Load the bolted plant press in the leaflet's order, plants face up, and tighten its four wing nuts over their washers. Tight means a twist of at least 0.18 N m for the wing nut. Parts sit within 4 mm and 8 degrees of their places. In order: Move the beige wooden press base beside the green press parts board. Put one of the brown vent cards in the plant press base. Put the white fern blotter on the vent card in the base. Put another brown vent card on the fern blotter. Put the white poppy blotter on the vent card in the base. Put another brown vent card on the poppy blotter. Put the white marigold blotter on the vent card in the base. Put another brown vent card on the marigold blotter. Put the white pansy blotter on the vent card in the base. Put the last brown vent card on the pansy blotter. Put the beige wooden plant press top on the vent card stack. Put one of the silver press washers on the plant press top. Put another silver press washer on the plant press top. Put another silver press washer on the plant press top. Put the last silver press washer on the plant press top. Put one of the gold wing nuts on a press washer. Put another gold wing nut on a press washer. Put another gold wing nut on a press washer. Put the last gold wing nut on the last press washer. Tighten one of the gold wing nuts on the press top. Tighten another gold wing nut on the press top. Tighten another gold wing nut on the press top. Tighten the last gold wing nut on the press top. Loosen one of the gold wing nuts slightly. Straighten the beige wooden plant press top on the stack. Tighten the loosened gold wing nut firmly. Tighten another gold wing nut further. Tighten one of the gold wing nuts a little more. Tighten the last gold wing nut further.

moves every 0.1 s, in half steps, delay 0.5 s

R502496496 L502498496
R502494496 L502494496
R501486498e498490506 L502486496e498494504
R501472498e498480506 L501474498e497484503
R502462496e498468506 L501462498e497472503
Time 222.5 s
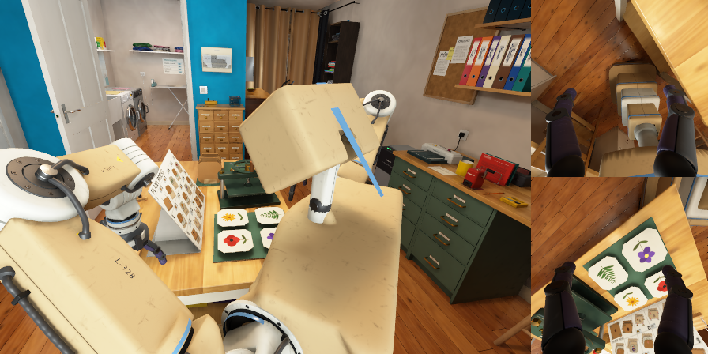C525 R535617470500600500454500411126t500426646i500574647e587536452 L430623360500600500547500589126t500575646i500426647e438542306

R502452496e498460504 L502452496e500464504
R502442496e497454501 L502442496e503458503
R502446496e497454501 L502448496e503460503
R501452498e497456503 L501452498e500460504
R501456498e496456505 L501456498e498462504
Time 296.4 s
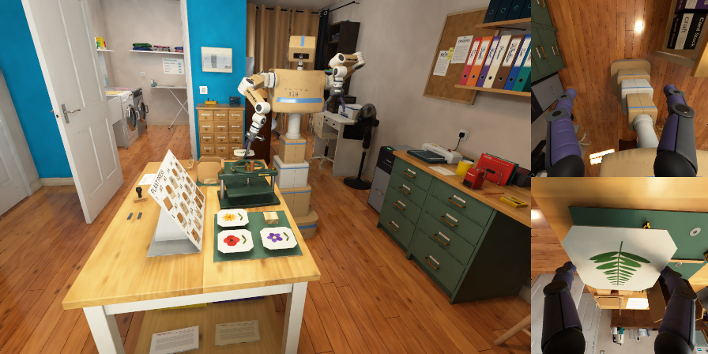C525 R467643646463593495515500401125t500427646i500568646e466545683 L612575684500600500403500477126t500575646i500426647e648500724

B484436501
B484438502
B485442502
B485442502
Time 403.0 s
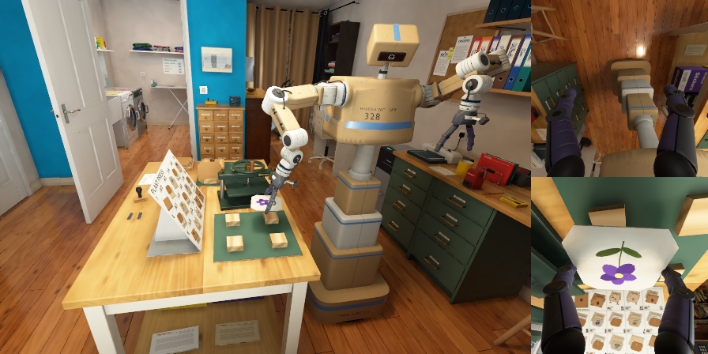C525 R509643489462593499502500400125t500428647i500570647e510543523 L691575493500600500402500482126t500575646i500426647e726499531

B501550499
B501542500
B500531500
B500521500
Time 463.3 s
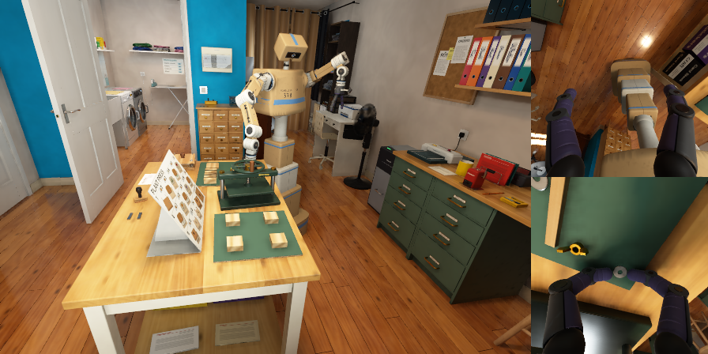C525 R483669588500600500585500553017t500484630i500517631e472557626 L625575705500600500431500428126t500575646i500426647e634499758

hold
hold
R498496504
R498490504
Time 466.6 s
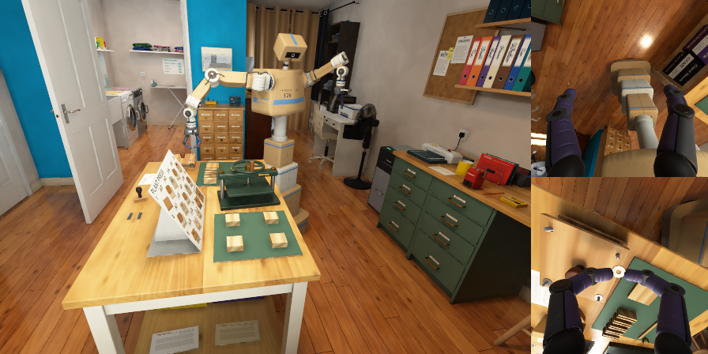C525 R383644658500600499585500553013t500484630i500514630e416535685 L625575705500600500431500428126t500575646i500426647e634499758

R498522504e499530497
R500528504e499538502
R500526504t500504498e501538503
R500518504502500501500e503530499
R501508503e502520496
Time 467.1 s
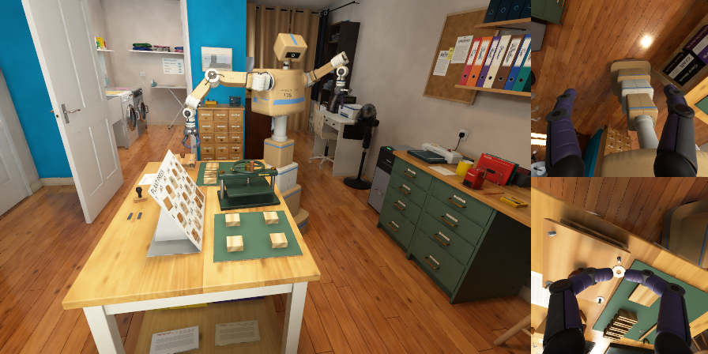C525 R382644659500600500585500553013t500484630i500514630e416535685 L625575705500600500431500428126t500575646i500426647e634499758

R501502503
R501498503
hold
hold
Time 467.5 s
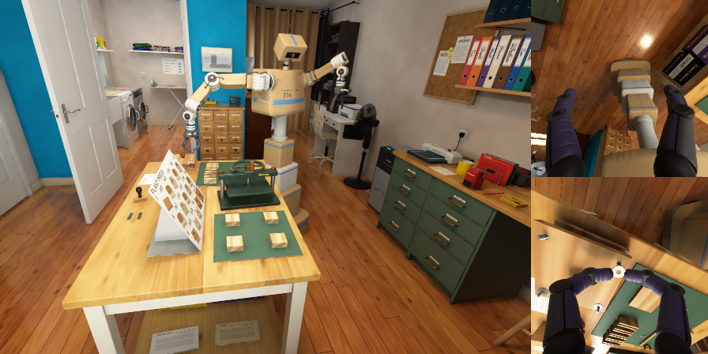C525 R382650659500600499585500553013t500484630i500514630e416541685 L625575705500600500431500428126t500575646i500426647e634499758

hold
hold
hold
R502500501e501514503
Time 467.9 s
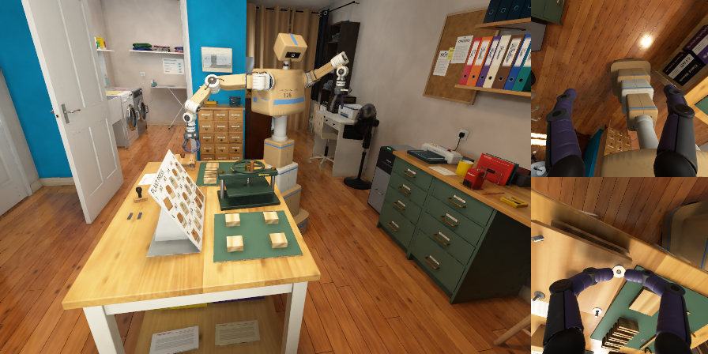C525 R382652659500600500585500553013t500484630i500514630e416544685 L625575705500600500431500428126t500575646i500426647e634499758

R502504501
R502508501
R500512500t500503499i500496499
R499514502t500501500i500499500e504526495
R501512503t500499500i500501500e504524500
Rt500496500i500503500
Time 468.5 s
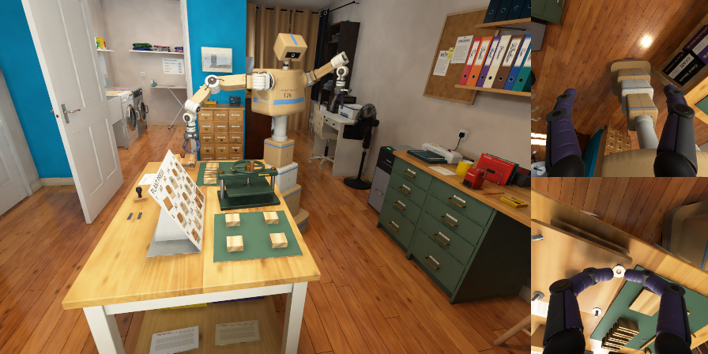C525 R382652659500600500585500553013t500484630i500514630e416546686 L625575705500600500431500428126t500575646i500426647e634499758

Rt500494500i500505500
R500490504t500496500i500505500
R502482501
R514466493500494500500i500502500
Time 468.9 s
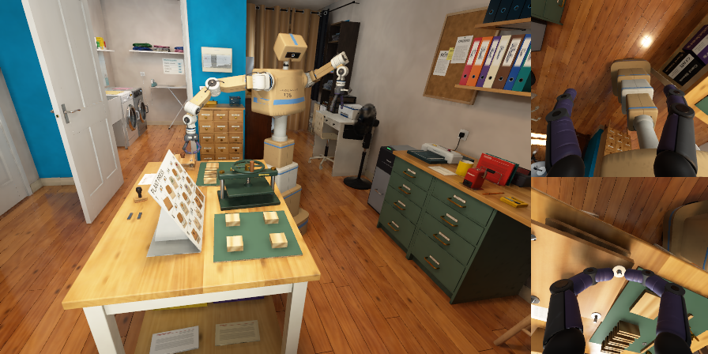C525 R382655659500600500585500553013t500484630i500514631e417548685 L625575705500600500431500428126t500575646i500426647e634499758

R531456478498486499500e495468513
R554458457498474499500
R575470438500462500500
R588484428501454498500
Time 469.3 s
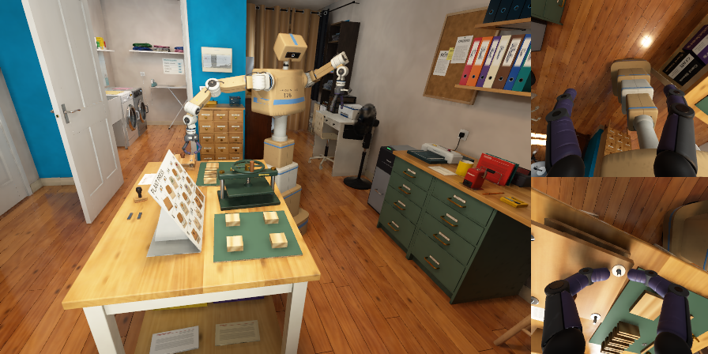C525 R382655659500600500585500553023t500479630i500519631e417549686 L625575705500600500431500428126t500575646i500426647e634499758

R591494425501450498500
R594502424499448497500
R591506425498450499500
R591510425498450499500
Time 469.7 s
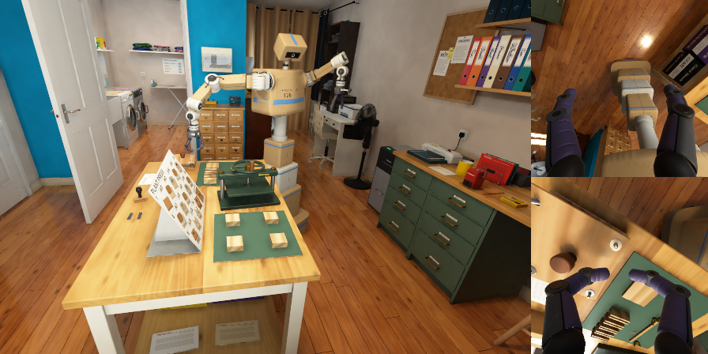C525 R392647650499600500574501567025t500479630i500520631e416541686 L625575705500600500431500428126t500575646i500426647e634499758

R590514427500452500500
R590518427500452500500
R591522425500452500500
R589524424498454499500
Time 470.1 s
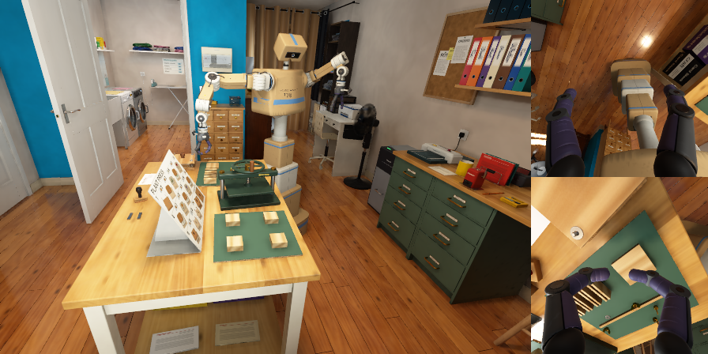C525 R409647636500600500550500587025t500479630i500520631e417540678 L625575705500600500431500428126t500575646i500426647e634499758

R589528424498458499500e576504395
R585530431498464499500e583508404
R580536442500468500500e585524420
R564530450500476500500e572530445
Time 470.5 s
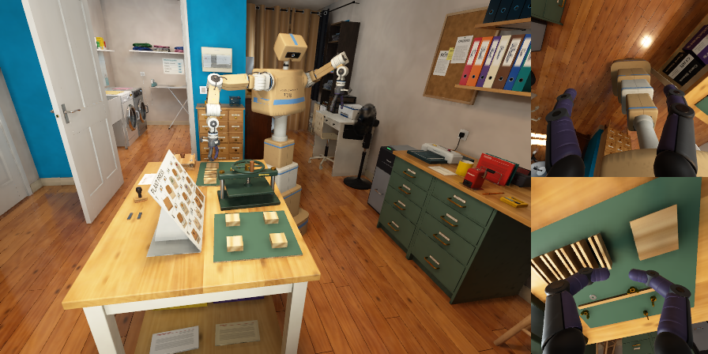C525 R430652619500600500514500599025t500479630i500520631e426541657 L625575705500600500431500428126t500575646i500426647e634499758

R547524463500484500500e556530463
R528514479498492499500
R515504491498496499500
hold
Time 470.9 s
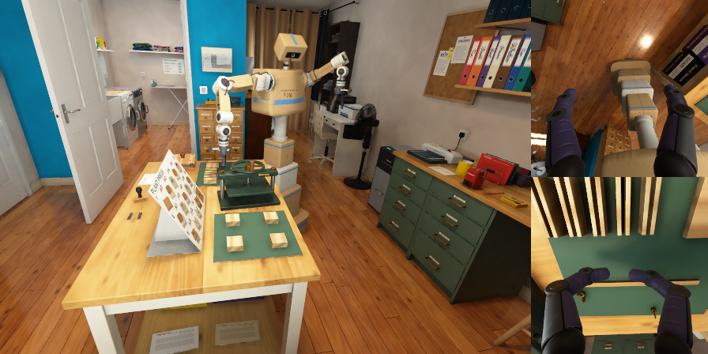C525 R445658606500600500489500599025t500479630i500520631e437542642 L625575705500600500431500428126t500575646i500426647e634499758

hold
hold
hold
hold
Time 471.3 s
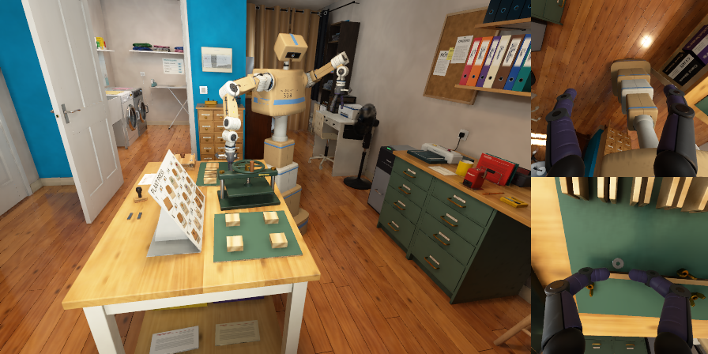C525 R454663598500600500479500598025t500479630i500520631e448548634 L625575705500600500431500428126t500575646i500426647e634499758

R498506504
R497516503499500502500
R497524501
R499526502
R499522502
R498512504t500506500i500495500
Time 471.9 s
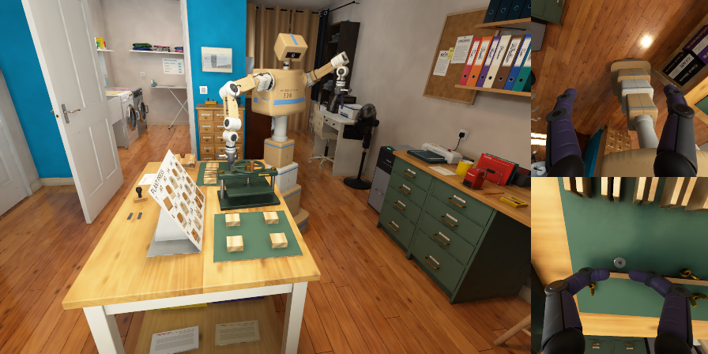C525 R454663598500600500479500598025t500479630i500520631e449548634 L625575705500600500431500428126t500575646i500426647e634499758

R501504503
Ri500495500
Rt500502500i500495500
Rt500502500i500495500
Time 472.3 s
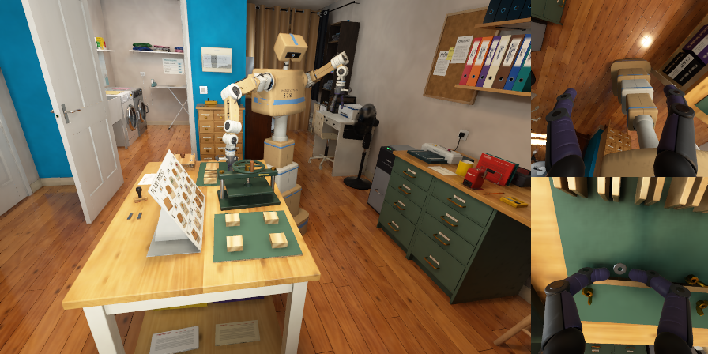C525 R454668598500600500479500598025t500479630i500520631e452551632 L625575705500600500431500428126t500575646i500426647e634499758

Rt500498500i500499500
Rt500500499i500496498
Rt500501499i500496498
Rt500503499i500495498
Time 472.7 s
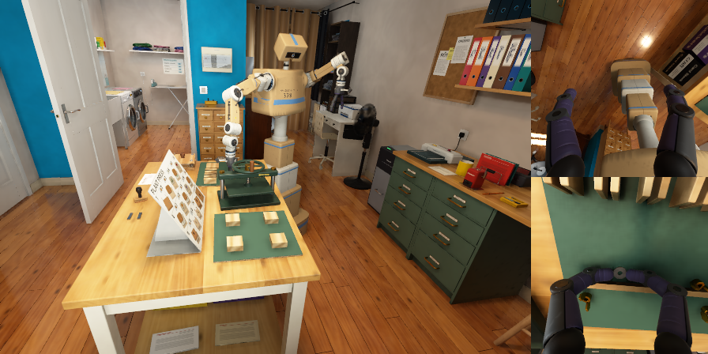C525 R454670598500600500479500598015t500484630i500516630e453553632 L625575705500600500431500428126t500575646i500426647e634499758

hold
hold
Rt500502499
R501496503
R501490503
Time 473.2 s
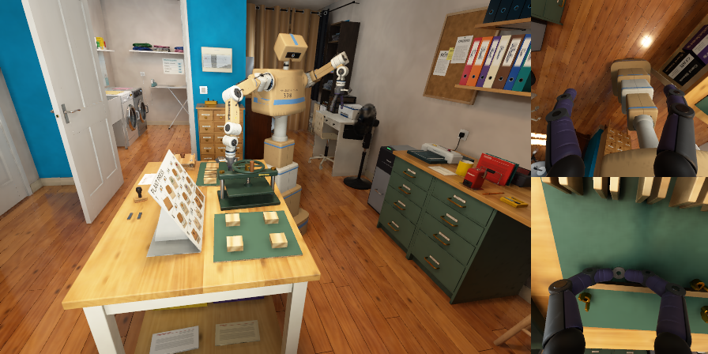C525 R453670598500600500479500598014t500484629i500514630e453553632 L625575705500600500431500428126t500575646i500426647e634499758

R501480503500498500500
R507450505500488500500
R515422506500476500500
R524406510500460500500t500503499
R530406510500450500500
R529418508502450501500
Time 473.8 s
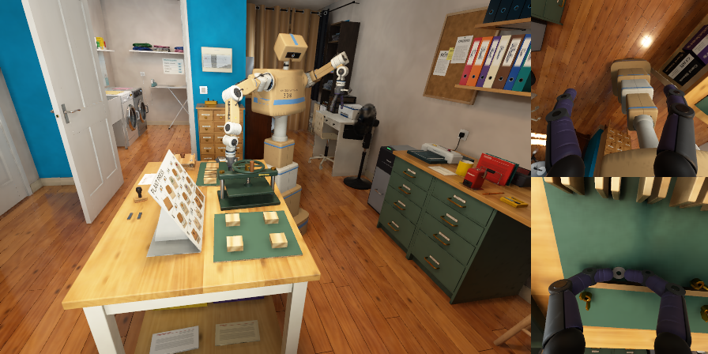C525 R454668598500600500478500598014t500483629i500514630e452552632 L625575705500600500431500428126t500575646i500426647e634499758

R524436505502460501500
R516460502502476501500
R509478504502488501500
hold
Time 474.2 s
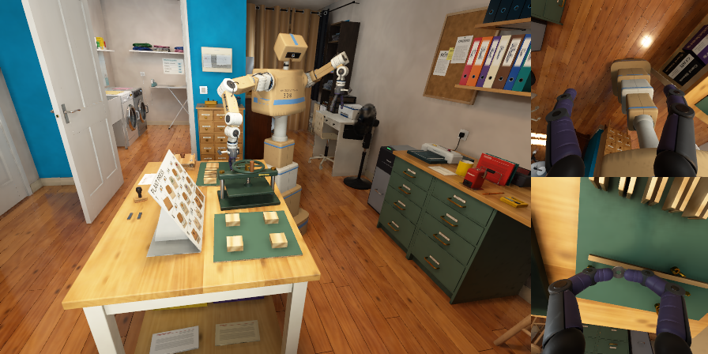C525 R458652599500600499455501589013t500484630i500514630e443543637 L625575705500600500431500428126t500575646i500426647e634499758

hold
hold
B496500496
B485501485
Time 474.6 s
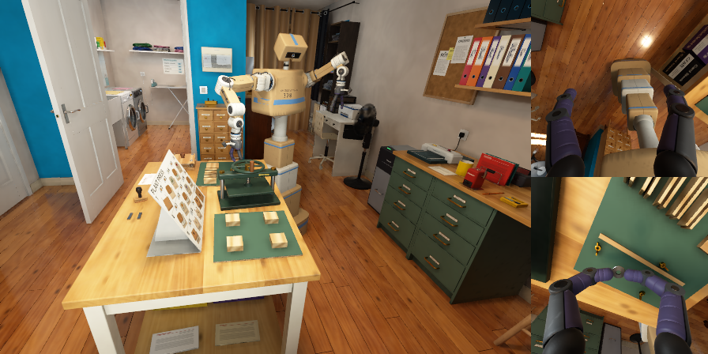C525 R461643599500600499439500579013t500484630i500514630e441541639 L625575705500600500431500428126t500575646i500426647e634499758

B469503471
B455504457
B446505449
B443505446
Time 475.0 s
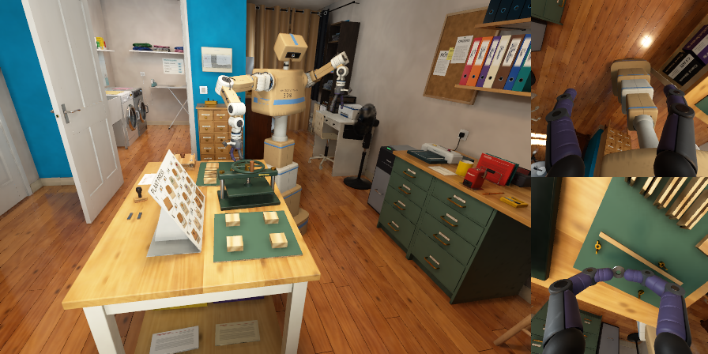C525 R461643599499600500438500579013t500484630i500514630e441541639 L625575705500600500431500428126t500575646i500426647e634499758

B448505450
R508496497500500500500 B459504460
B473502474
B489498487
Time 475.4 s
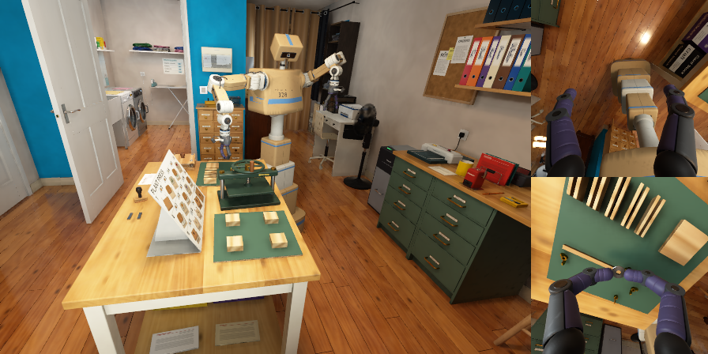C525 R439643617499600500446500584014t500484630i500514630e425541655 L612575707500600500425500434126t500575646i500426647e627499760

B500489487
B505475476
B506460463
B507450454
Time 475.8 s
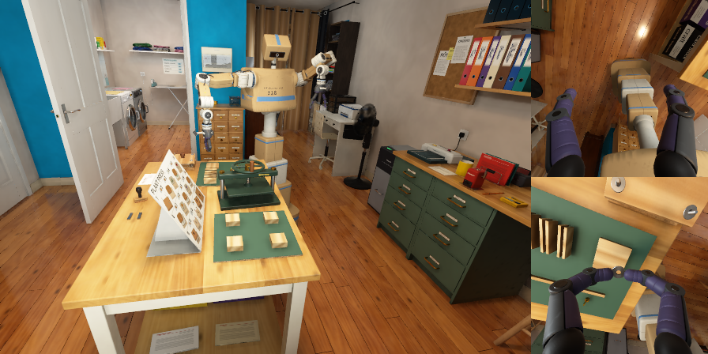C525 R409643647500600500458500591014t500484630i500514630e398541690 L592575714500600500417500445126t500575646i500426647e613499762

B507445449
B507448451
B507455457
B505466468
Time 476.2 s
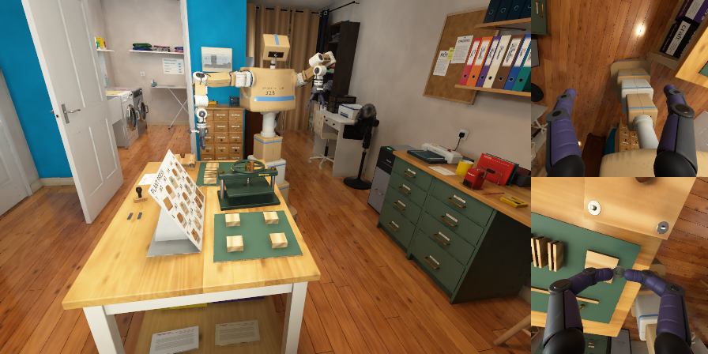C525 R395642648499600500463500593014t500484630i500514630e386541691 L583576702499600500413500450126t500575646i500426647e604499750

B503481482
hold
hold
hold
